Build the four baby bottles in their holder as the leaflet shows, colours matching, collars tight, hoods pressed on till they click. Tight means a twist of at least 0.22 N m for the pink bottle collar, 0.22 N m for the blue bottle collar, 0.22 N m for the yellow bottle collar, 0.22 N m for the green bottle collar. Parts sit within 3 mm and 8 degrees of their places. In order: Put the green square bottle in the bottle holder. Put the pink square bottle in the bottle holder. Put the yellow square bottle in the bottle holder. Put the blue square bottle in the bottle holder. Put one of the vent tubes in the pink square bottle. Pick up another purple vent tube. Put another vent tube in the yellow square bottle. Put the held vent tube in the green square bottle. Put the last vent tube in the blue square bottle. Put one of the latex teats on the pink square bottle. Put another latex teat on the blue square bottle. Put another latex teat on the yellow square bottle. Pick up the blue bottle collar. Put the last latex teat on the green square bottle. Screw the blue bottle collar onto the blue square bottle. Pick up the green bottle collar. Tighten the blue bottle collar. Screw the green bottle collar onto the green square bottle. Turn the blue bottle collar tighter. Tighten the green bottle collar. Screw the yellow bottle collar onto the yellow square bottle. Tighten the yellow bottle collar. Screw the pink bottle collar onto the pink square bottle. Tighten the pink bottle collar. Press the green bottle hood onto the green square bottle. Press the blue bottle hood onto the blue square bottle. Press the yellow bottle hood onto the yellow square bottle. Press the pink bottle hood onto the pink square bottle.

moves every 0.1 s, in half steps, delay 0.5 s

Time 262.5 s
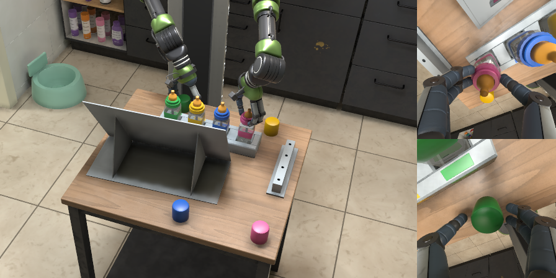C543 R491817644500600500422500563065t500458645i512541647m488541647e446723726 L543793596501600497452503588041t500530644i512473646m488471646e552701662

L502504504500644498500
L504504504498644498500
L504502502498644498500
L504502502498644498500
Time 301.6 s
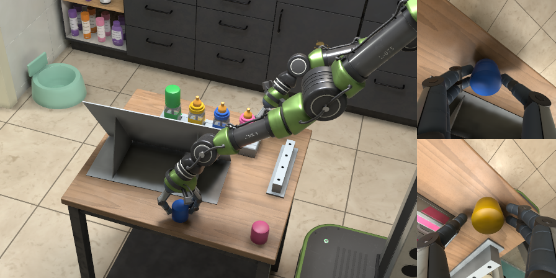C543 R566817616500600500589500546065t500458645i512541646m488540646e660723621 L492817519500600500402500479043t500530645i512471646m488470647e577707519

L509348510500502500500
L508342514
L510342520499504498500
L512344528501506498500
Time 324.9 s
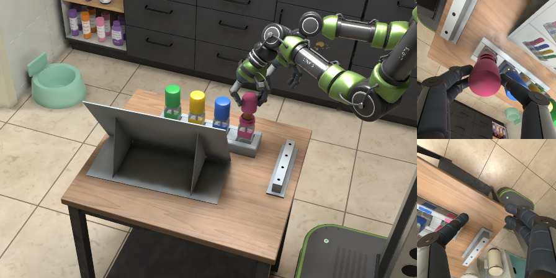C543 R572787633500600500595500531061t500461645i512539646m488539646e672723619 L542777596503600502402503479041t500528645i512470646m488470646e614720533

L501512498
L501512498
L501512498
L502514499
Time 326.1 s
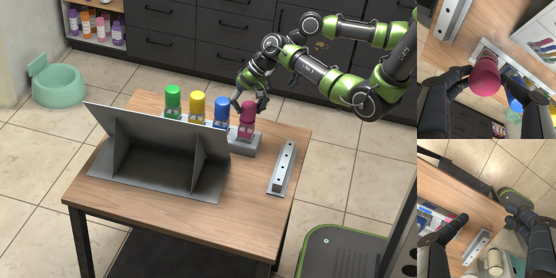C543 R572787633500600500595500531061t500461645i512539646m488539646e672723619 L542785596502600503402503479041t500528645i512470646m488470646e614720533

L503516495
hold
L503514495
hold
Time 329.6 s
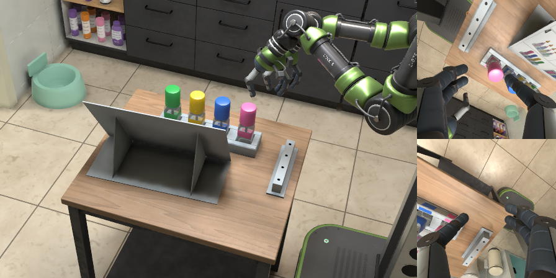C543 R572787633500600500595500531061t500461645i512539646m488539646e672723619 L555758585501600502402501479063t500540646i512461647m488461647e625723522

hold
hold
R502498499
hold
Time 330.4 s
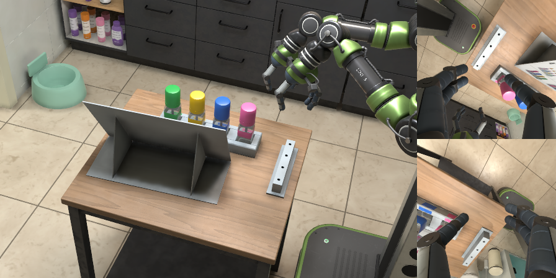C543 R572787633500600500595500531061t500461645i512539646m488539646e672723619 L573757569501600500402501480063t500540646i512461647m488461647e638722504

hold
hold
hold
hold
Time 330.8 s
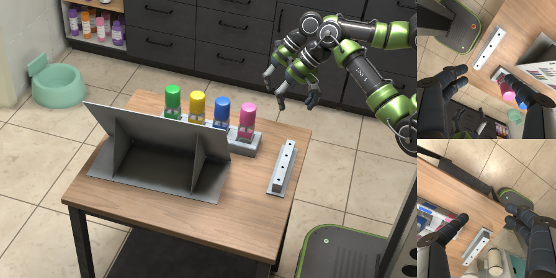C543 R572787633500600500595500531061t500461645i512539646m488539646e672723619 L573757569501600500402501480063t500540646i512461647m488461647e637722504

hold
hold
hold
hold
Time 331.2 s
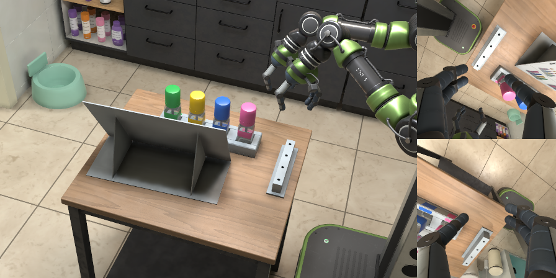C543 R572787633500600500595500531061t500461645i512539646m488539646e672723619 L573757569501600500402501480063t500540646i512461647m488461647e638722504

done
